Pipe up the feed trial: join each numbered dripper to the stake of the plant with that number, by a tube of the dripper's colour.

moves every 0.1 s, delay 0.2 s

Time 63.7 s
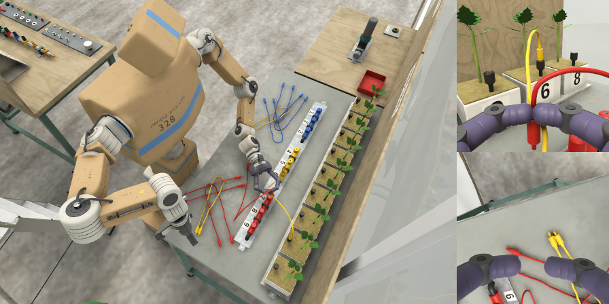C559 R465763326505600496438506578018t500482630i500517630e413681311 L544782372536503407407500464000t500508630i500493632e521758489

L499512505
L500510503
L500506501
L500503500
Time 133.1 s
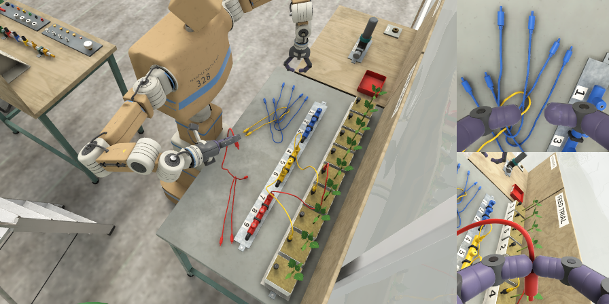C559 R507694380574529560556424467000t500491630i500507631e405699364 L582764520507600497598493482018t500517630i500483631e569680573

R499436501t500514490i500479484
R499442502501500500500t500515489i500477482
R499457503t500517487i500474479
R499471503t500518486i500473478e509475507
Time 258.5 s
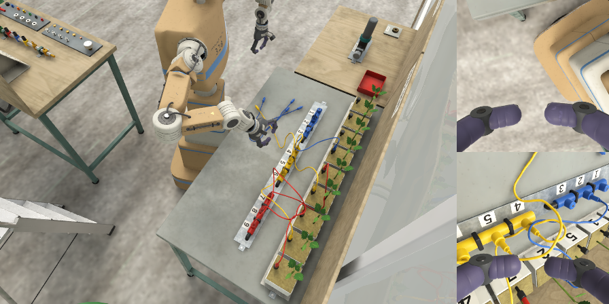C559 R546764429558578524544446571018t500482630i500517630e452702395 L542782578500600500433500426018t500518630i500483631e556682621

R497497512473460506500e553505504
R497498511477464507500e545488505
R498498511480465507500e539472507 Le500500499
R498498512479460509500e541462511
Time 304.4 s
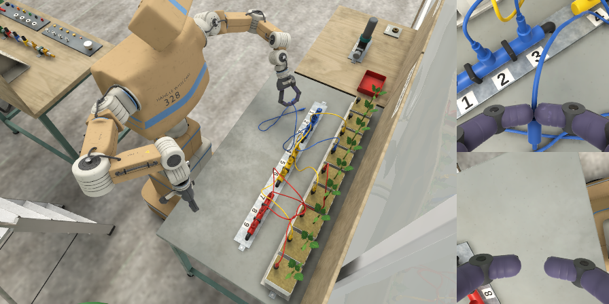C559 R465763354505600496440506580018t500482630i500517630e412683342 L577784486536580451412511453000t500510630i500493631e529731573

L494483499480489473500t500492495i500511493e445555507
L497485503480486470500
L498488506482485470500t500491495i500513492
L497493506487488476500
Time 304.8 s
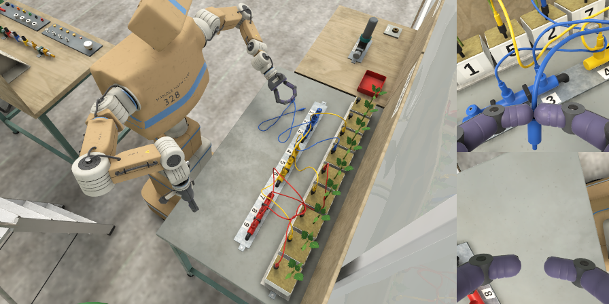C559 R465763354505600496440506580018t500482630i500517630e412683342 L575774483566542437426523437000t500509630i500493631e513738583

L497496503492492484500t500490494i500514491
Li500515490
Lt500489493i500516489
Li500517488
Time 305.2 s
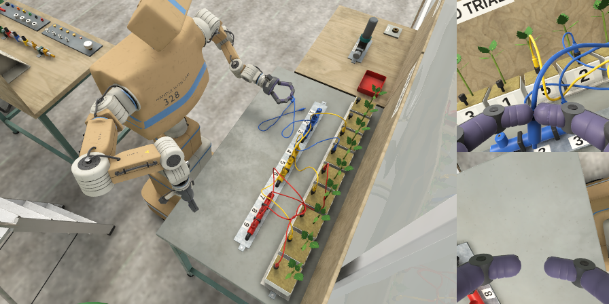C559 R465763354505600496440506580018t500482630i500517630e412683342 L574769485582508444444530423000t500509630i500492631e492760574

Lt500488492i500518488
hold
Lt500487491i500519486
L499499500
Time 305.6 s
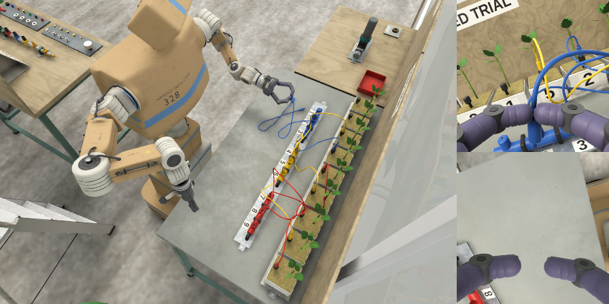C559 R465763354505600496440506580018t500482630i500517630e412683342 L574769485584504446447531421000t500509630i500492631e491761573

Lt500486490i500521485
L500499500
Lt500485490i500522484
L499499500
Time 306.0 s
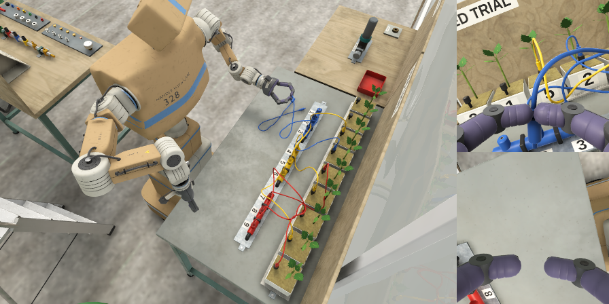C559 R465763354505600496440506580018t500482630i500517630e412683342 L574769485584504446447531421000t500509630i500492631e491761573

Lt500484488i500523482
B500502500
Li500525481 B502509501
Lt500483487i500525480 B505523503
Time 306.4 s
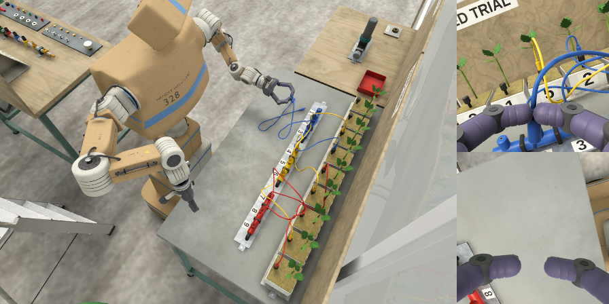C559 R465763354505600496440506580018t500482630i500517630e412683342 L574769485584504446447531421000t500509631i500492631e491761573

B509537504
Lt500482486i500527478 B511549505
B513557506
B514561507
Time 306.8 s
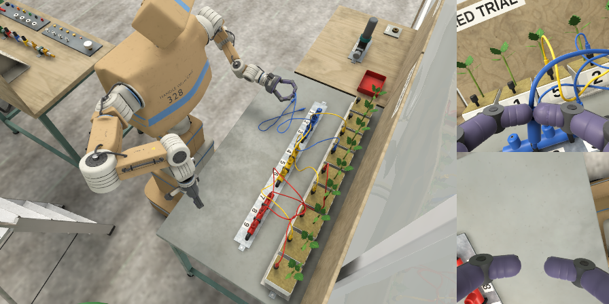C559 R471763359506600496440506580018t500482630i500517630e420683348 L580769491584504446448531421000t500509631i500492631e496761579

Lt500481485i500528477 B514561507
Li500529476 B513557507
Lt500480484i500529475 B511549506
B508538505
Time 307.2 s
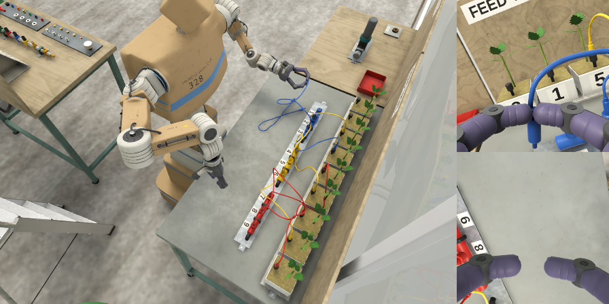C559 R492763378505600496438506578018t500482630i500517630e439683365 L598770512585504448449531420000t500509631i500492631e512761598

Lt500479483i500530473 B505524503
hold
Lt500479482i500531472
hold
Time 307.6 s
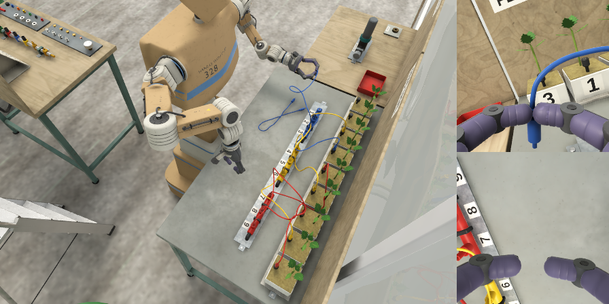C559 R506763391505600496437507578018t500482630i500517630e452683376 L610770527586504449450531419000t500508631i500492631e522761610

Lt500478481i500532470
hold
Lt500477480i500533469
hold
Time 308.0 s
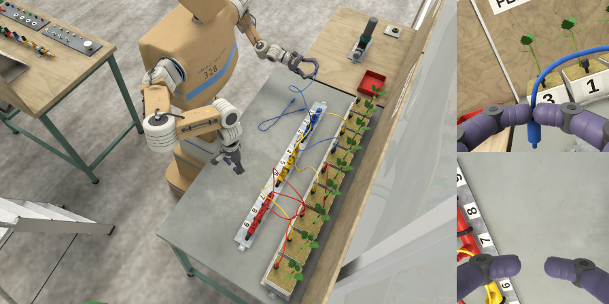C559 R505763390506600496437506578018t500482630i500517630e453683377 L609769526586504449450531419000t500508631i500492631e522761611

Lt500477479i500534467
hold
Lt500476478i500535465
hold
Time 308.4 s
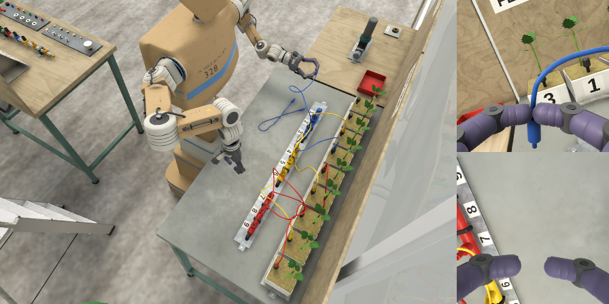C559 R505763391505600496437506578018t500482630i500517630e453683377 L609769526586504449450531419000t500508631i500492631e522761611

L500498500
L505496497499500501500t500475477i500536463
L512493492498500502500
L526488484495500503500t500474475i500537461
L539485476493500505500
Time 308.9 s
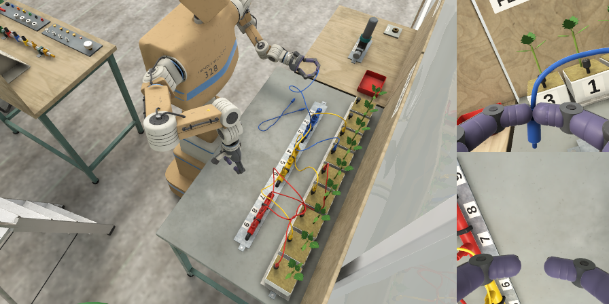C559 R505763391505600496437506578018t500482630i500517630e453683377 L611769525586504449450530419000t500508631i500492631e523761610

L550483469492499507500t500473474i500537459
L554484466491499507500
L558489464490500507500
L556497465491500507500e541496451
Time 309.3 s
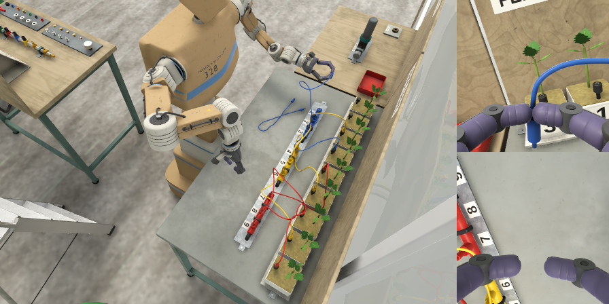C559 R505763391505600496437507578018t500482630i500517630e453683377 L628763514586505449449518416000t500508631i500492631e534765600

L555505466491500505500e536493448
L549512470491500501500e528492448
L535513478493500498500
L520511487496500497500
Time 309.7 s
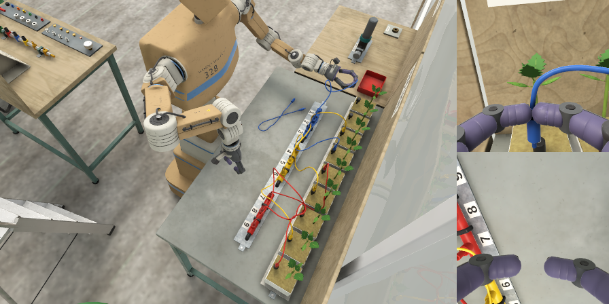C559 R505763391505600496437507578018t500482630i500517630e453683377 L651764500586504449449503414000t500508631i500492632e550764580

L509506495
hold
hold
hold
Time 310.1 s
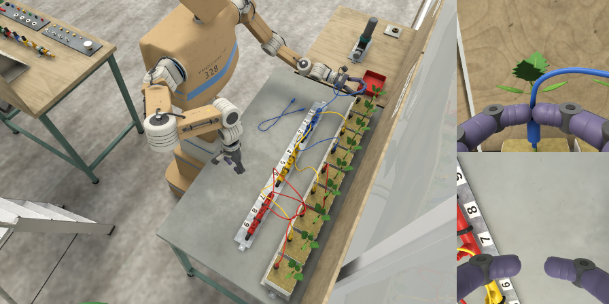C559 R505763391506600496437507578018t500482630i500517630e452683377 L660768495586499449449500414000t500508631i500492632e556762567

hold
hold
hold
L499498502
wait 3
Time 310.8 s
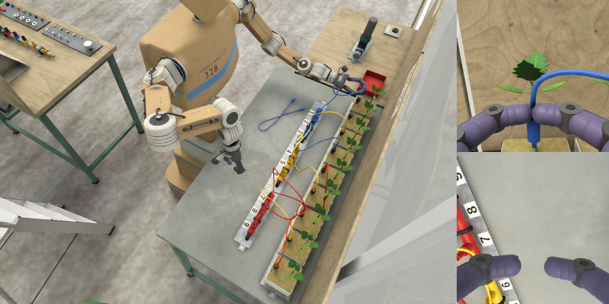C559 R505763391505600496437506578018t500482630i500517630e452683377 L659768495586499449449500414000t500508631i500492632e556762567

hold
L497504501
L495509502
L495511502
L497509502
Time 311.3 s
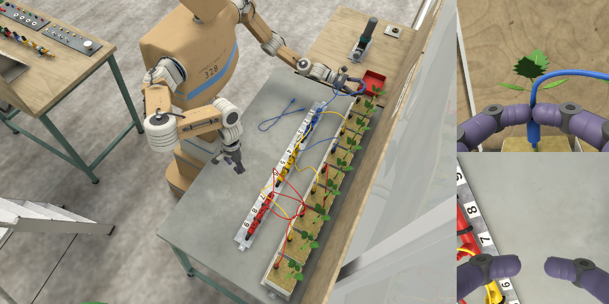C559 R505763391505600496437506578018t500482630i500517630e452683377 L659769495586499449449500414000t500508631i500492632e555762567

L499507501
L501504500
L501502500
L501502500
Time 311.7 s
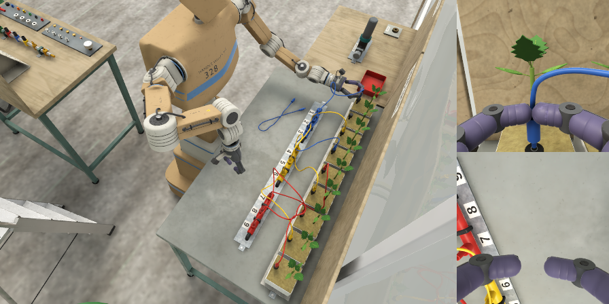C559 R505763391505600496437506578018t500482630i500517630e452683377 L658773495586499449449500414000t500508631i500492632e554763566

L500502500
L499504501
L498507502
L498512502
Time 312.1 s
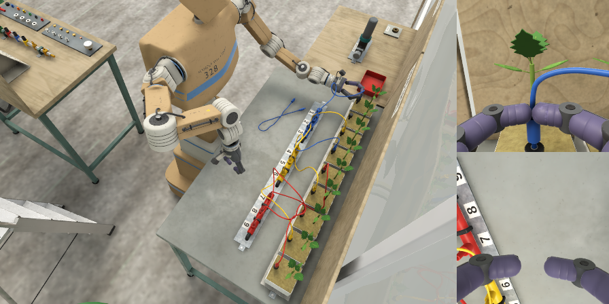C559 R505763391506600496437506578018t500482630i500517630e452683377 L659774495586499449449500414000t500508631i500492632e554763565

L499517502
L499522502
L498522503i500538458
L498516503
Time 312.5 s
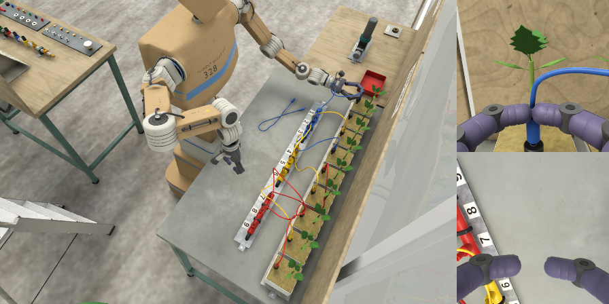C559 R505763391506600496437507578018t500482630i500517630e453683377 L659775495586496449449500414000t500508631i500492632e554763563

L499510502
L499504502
L499499502
L499496502
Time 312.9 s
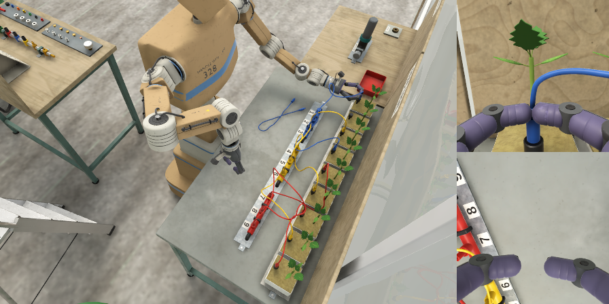C559 R505763391505600496437506578018t500482630i500517630e453683377 L659776495586497449449500414000t500508631i500492632e555763563

hold
hold
Li500538459
L499497501t500480482i500531471
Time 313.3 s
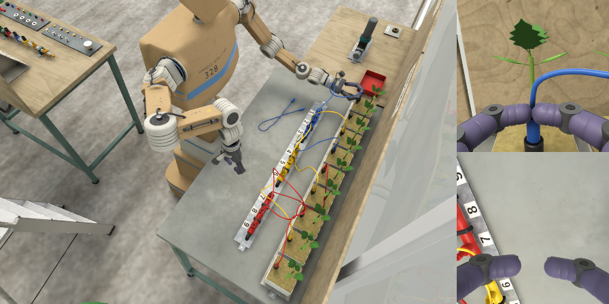C559 R505763391505600496437506578018t500482630i500517630e453683377 L659776495586499449449500414000t500508631i500492632e554763565

Lt500496494i500511490
L497497502t500509500i500494498
L492495506500500501500t500510500i500490499
L486493511501501502500t500510500i500488500
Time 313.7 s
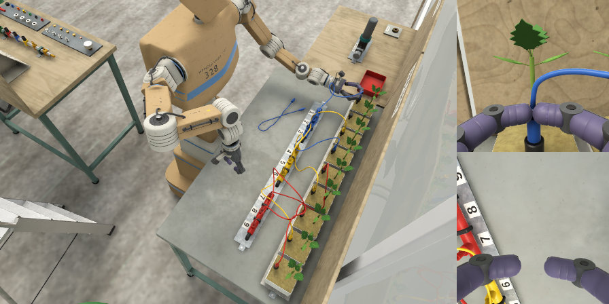C559 R505763391505600496437506578018t500482630i500517630e452683377 L659776495586499449449500414000t500509630i500492631e554764564

L480485522503504504500t500504500i500493501e495500541
L476474533505507506500i500498501e498491560
L474465541506511509500t500499500e503477572
L473461543508514510500i500501500e507461574
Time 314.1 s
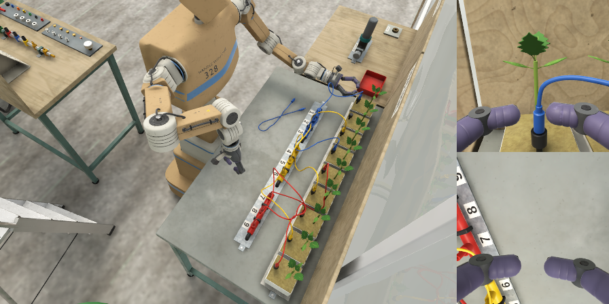C559 R505763391505600496437506578018t500482630i500517630e452683377 L653771501584504446446500416020t500519630i500482630e551765574

L467461541511517511500e510445573
L459468535515519512500e510433564
L451481523521523511500
L447495511527527509500
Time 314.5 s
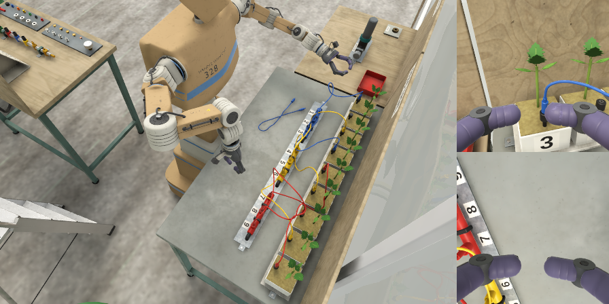C559 R505763391505600496437506578018t500482630i500517630e453683377 L640757518570522433431501428018t500518630i500483631e553751604

L448508501529530506500
L449517495530532504500
L451522490531532501500
L454524489532530499500e535498458
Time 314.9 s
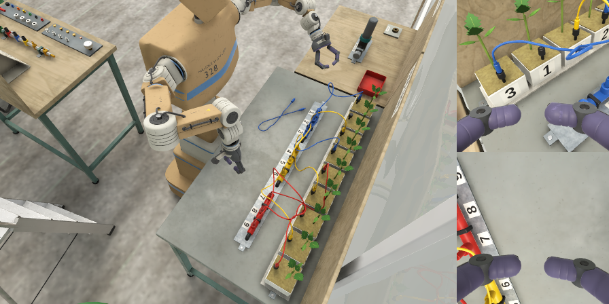C559 R505763391505600496437506578018t500482630i500517630e453683377 L619758520540554426409514461018t500518630i500483631e558727617

L459525489532527499500e537492452
L466522491529523498500e534483452
L469522491528522498500e532471451
L470525490529522499500e530461445
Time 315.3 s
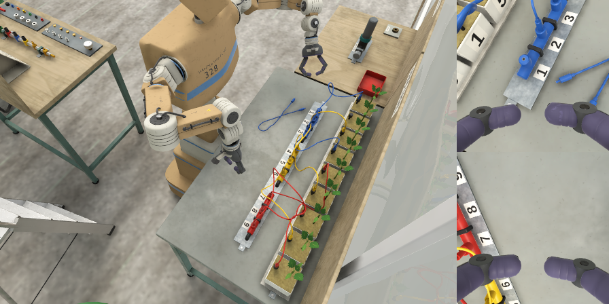C559 R505763391505600496437507578018t500482630i500517630e453683377 L601769516515582445403522507018t500518630i500483631e569725604

L471529491529521500500e525460438
L473534493528520501500e517471433
L475540495525518502500e510484430
L482537497518513502500e503494447
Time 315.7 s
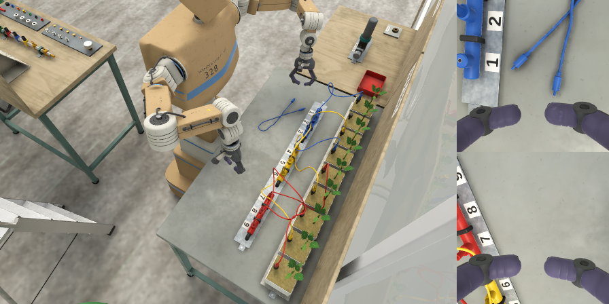C559 R505763391505600496437507578018t500482630i500517630e453683377 L589781513504597478411513543018t500518630i500483631e581711583

L490527499509507501500e500499470
L496514501503503501500e500500486
Le500498494
L499500502
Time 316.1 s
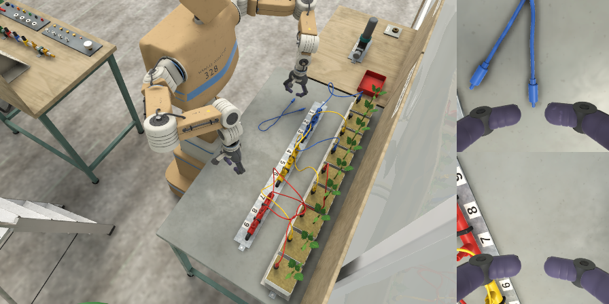C559 R505763390505600496437506578018t500482630i500517630e453683377 L583794512500600499419500558018t500518630i500483631e583707563

L499499501
hold
hold
L499505500
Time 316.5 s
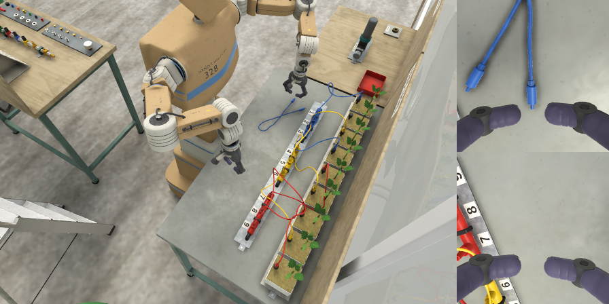C559 R505763391505600496437506578018t500482630i500517630e452683377 L583795512499600500419500558018t500518630i500483631e583707562

L499513500e500502493
L499524499500500499500e499507490
L499530498
L498528499
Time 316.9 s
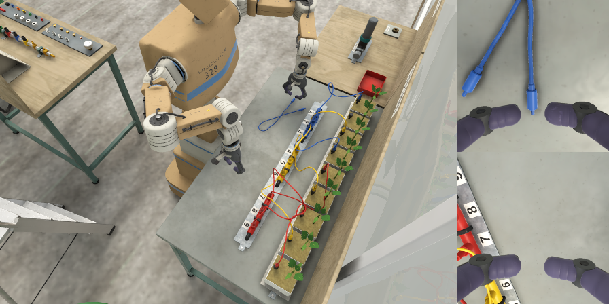C559 R505763391506600496437507578018t500482630i500517630e452683377 L583799512499600500419500558018t500518630i500483631e583707561

L499519501
L499512501
L499507501
L499504501
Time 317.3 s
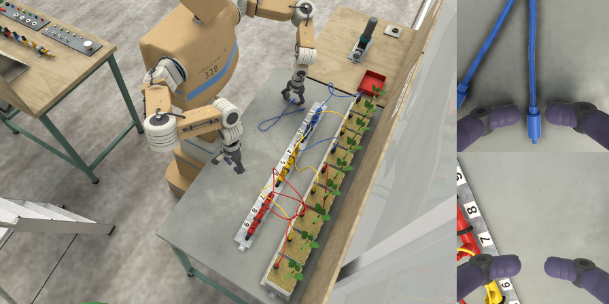C559 R505763391505600496437506578018t500482630i500517630e452683377 L583809511500600500419500558018t500518630i500483631e583713558

hold
hold
L500500502t500496501i500504501
L501500503
Li500504501
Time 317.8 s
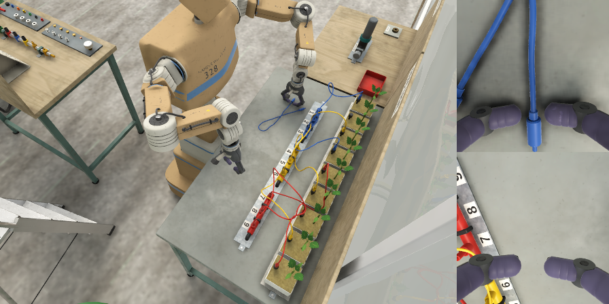C559 R505763391505600496437506578018t500482630i500517630e452683377 L583811511500600500419500558018t500518630i500483630e583714558

Lt500497500i500505500
Lt500497500i500505500
Li500505500
Lt500497501i500504501
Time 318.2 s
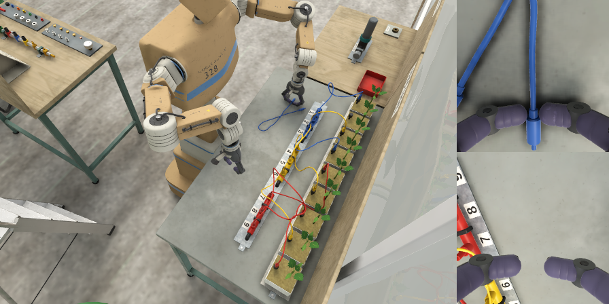C559 R505763391505600496437506578018t500482630i500517630e453683377 L583811511500600500419500558008t500513630i500488630e583714558

Lt500497498i500507496
Lt500486490i500522484
Lt500477480i500533467
Lt500475479i500534465
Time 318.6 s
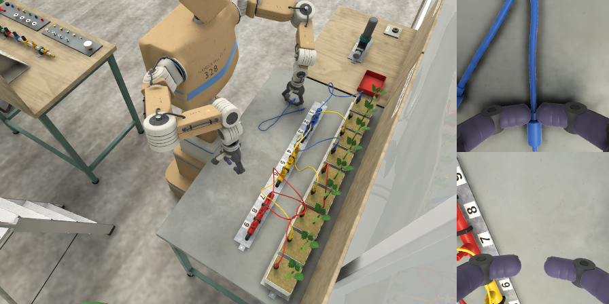C559 R505763391505600496437506578018t500482630i500517630e453683377 L583811511500600500419500558002t500511629i500492630e583714558

L499499502i500534466
Lt500478482i500534467
Lt500479484i500533471
L500499502t500481486i500531474
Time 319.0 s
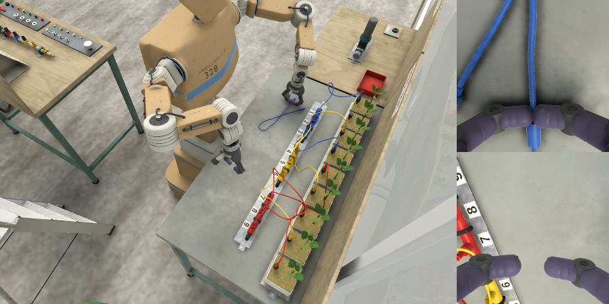C559 R505763391505600496437506578018t500482630i500517630e452683377 L583811511500600500419500558000t500508627i500493628e583714558

L500496502t500482488i500529477
L500491501t500484489i500526480
L500482500498498499500t500485490i500524482
L503466499491494498500t500487492i500522485
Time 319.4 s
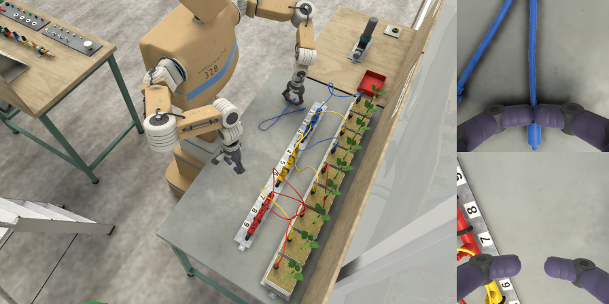C559 R505763391505600496437506578018t500482630i500517630e452683377 L583810512500600500419500558000t500508629i500493630e583714558

L506454498484488497500t500489493i500518488
L511450496473482497500t500490494i500517489
L515453493465477497500t500489493i500518488
L518459492460474499500i500518487
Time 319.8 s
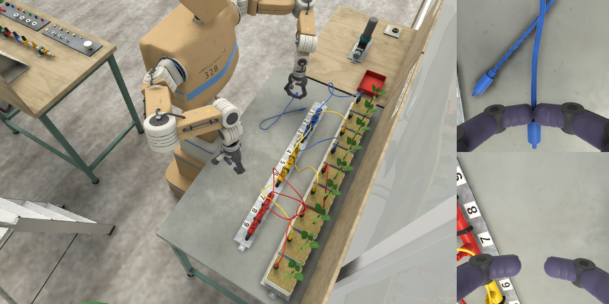C559 R505763391505600496437506578018t500482630i500517630e452683377 L586796510505599484413512547000t500509629i500493631e583709568

L520465490457473501500t500488492i500519486
L522472488455472502500
L525478486455471501500t500487491i500520485
L526489485457471499500
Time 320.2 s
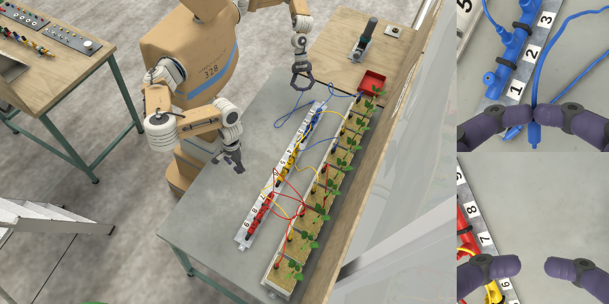C559 R505763391505600496437506578018t500482630i500517630e452683377 L593780505520576438404527501000t500509630i500493631e575711598

L527500485460471498500t500486490i500522484e492548490
L529512482461474497500e496563468
L530520478463479495500t500485490i500523483e493572451
L523520480473487493500t500485489i500524482
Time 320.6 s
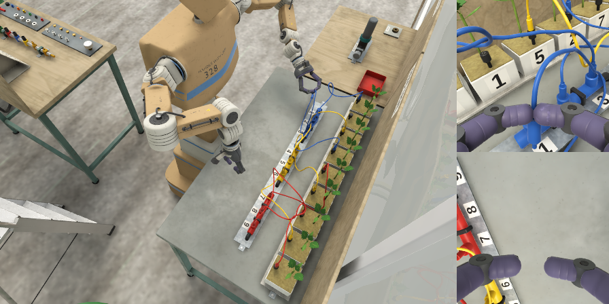C559 R505763391505600496437506578018t500482630i500517630e453683377 L605776497549534420413513452000t500509630i500493631e568724606

L513515484483493494500
L505508491t500484488i500525480
hold
Lt500483487i500526479
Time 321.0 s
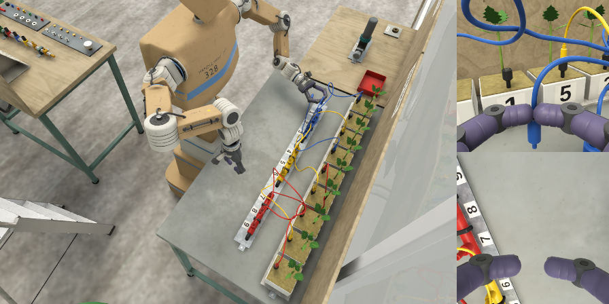C559 R505763391505600496437506577018t500482630i500517630e453683377 L614782490563504422422500437000t500509630i500493631e565747590

hold
L500499500t500482486i500527477
L500499500499500499500
Li500528476
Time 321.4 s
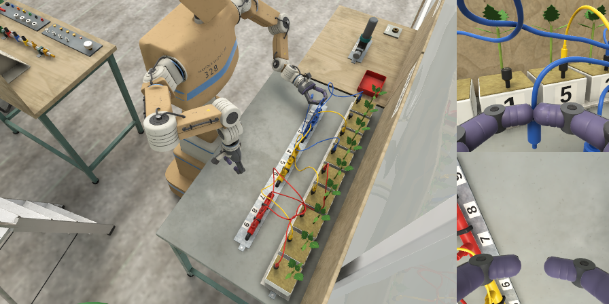C559 R505763391505600496437506578018t500482630i500517630e453683377 L614782490563503422422500437000t500508630i500493631e564749588

L498500501500500500500t500481485i500529475
L498504502
L497509503t500480484i500530474
L497511502
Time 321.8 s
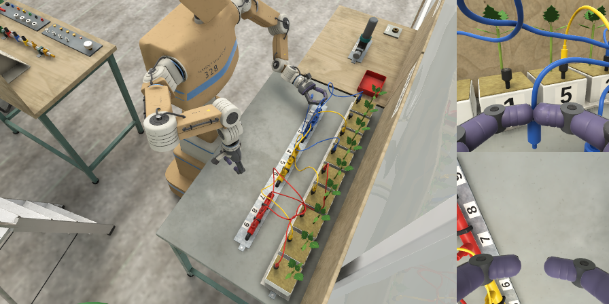C559 R505763391505600496437506578018t500482630i500517630e453683377 L615783490563502422422500437000t500508630i500493631e564749588

L498510501t500480483i500531472
L500506500
L500504499t500479483i500532471
L501502499
